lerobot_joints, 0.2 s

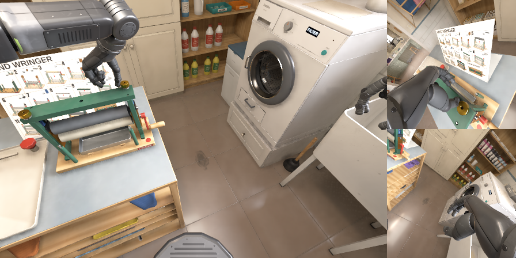R joints 96 98 -69 121 100 -76 5, 335 -397 1162, 0 0 -100, 94 34 0, 33, tips 15 23 125, 24 70 126, 6 71 126, -10 40 66, -21 39 60. L joints 111 29 -113 77 81 -104 125, 549 273 1095, -1 0 -100, -11 -99 0, 37, tips 15 -23 124, 24 -75 125, 6 -75 125, -10 -40 66, -21 -39 59. Torso joints 351. Base. Head 0 50. Camera 71 0 1438, 64 0 -77, 0 -100 0
{"right_j1.pos": 95.5, "right_j2.pos": 98.1, "right_j3.pos": -68.7, "right_j4.pos": 121.2, "right_j5.pos": 100.2, "right_j6.pos": -75.8, "right_j7.pos": 5.5, "right_grip.pos": 34, "right_thumb_x.pos": 15.1, "right_thumb_y.pos": 22.9, "right_thumb_z.pos": 124.7, "right_index_x.pos": 24.1, "right_index_y.pos": 70.4, "right_index_z.pos": 125.6, "right_middle_x.pos": 6.3, "right_middle_y.pos": 70.8, "right_middle_z.pos": 125.7, "right_ring_x.pos": -10.1, "right_ring_y.pos": 40.3, "right_ring_z.pos": 66.2, "right_little_x.pos": -21.2, "right_little_y.pos": 39.0, "right_little_z.pos": 59.6, "left_j1.pos": 110.6, "left_j2.pos": 28.6, "left_j3.pos": -113.1, "left_j4.pos": 76.9, "left_j5.pos": 81.0, "left_j6.pos": -104.4, "left_j7.pos": 125.5, "left_grip.pos": 39, "left_thumb_x.pos": 15.5, "left_thumb_y.pos": -22.8, "left_thumb_z.pos": 124.2, "left_index_x.pos": 23.8, "left_index_y.pos": -74.9, "left_index_z.pos": 125.5, "left_middle_x.pos": 5.8, "left_middle_y.pos": -75.0, "left_middle_z.pos": 125.4, "left_ring_x.pos": -9.7, "left_ring_y.pos": -40.0, "left_ring_z.pos": 65.9, "left_little_x.pos": -21.0, "left_little_y.pos": -39.4, "left_little_z.pos": 59.4, "t1.pos": 351.0, "forward.pos": 0.0, "left.pos": 0.0, "turn_left.pos": 0.0, "pan.pos": 0.0, "tilt.pos": 50.0}

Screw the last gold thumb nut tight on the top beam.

{"right_j1.pos": 95.5, "right_j2.pos": 98.1, "right_j3.pos": -68.8, "right_j4.pos": 121.1, "right_j5.pos": 100.2, "right_j6.pos": -75.7, "right_j7.pos": 5.4, "right_grip.pos": 35, "right_thumb_x.pos": 15.2, "right_thumb_y.pos": 22.9, "right_thumb_z.pos": 124.7, "right_index_x.pos": 24.0, "right_index_y.pos": 70.4, "right_index_z.pos": 125.6, "right_middle_x.pos": 6.2, "right_middle_y.pos": 70.8, "right_middle_z.pos": 125.7, "right_ring_x.pos": -10.2, "right_ring_y.pos": 40.3, "right_ring_z.pos": 65.9, "right_little_x.pos": -21.4, "right_little_y.pos": 39.4, "right_little_z.pos": 59.1, "left_j1.pos": 110.0, "left_j2.pos": 27.3, "left_j3.pos": -113.0, "left_j4.pos": 74.5, "left_j5.pos": 80.8, "left_j6.pos": -104.0, "left_j7.pos": 124.5, "left_grip.pos": 50, "left_thumb_x.pos": 19.0, "left_thumb_y.pos": -12.7, "left_thumb_z.pos": 124.6, "left_index_x.pos": 23.8, "left_index_y.pos": -75.0, "left_index_z.pos": 125.5, "left_middle_x.pos": 5.8, "left_middle_y.pos": -75.1, "left_middle_z.pos": 125.4, "left_ring_x.pos": -9.7, "left_ring_y.pos": -39.9, "left_ring_z.pos": 65.8, "left_little_x.pos": -20.7, "left_little_y.pos": -39.4, "left_little_z.pos": 59.6, "t1.pos": 351.0, "forward.pos": -0.1, "left.pos": -0.1, "turn_left.pos": 0.0, "pan.pos": 0.0, "tilt.pos": 50.0}
